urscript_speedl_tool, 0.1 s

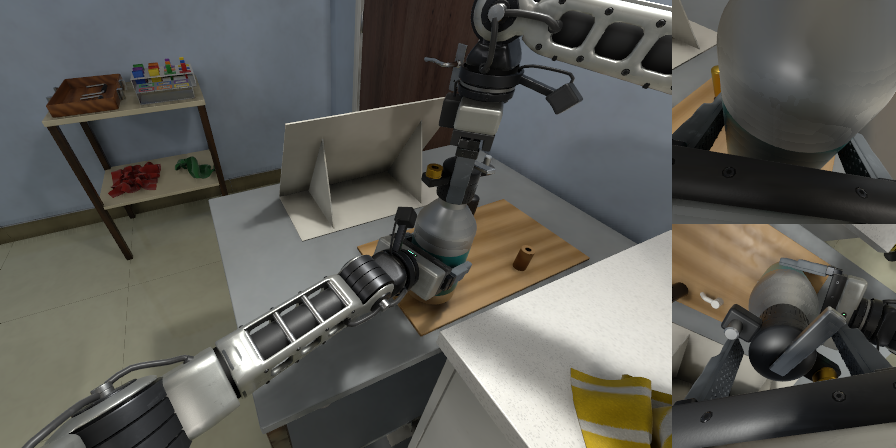R 182 252 406, 0 100 0, -39 1 -92, 85. L 184 410 410, 70 34 63, 67 0 -74, 93. Base. Head -15 40. Camera 1308, 0 64 77, 100 0 0

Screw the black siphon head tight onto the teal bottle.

speedl(in_tool([-0.001, -0.004, -0.074, 0.00, 0.00, 0.00]), a=5) # right
rq_move(59) # right
speedl(in_tool([0.000, 0.000, 0.000, 0.00, 0.00, 0.00]), a=5) # left
rq_move(62) # left
set_base([0.000, 0.000, 0.00])
set_head([0.00, 0.00])
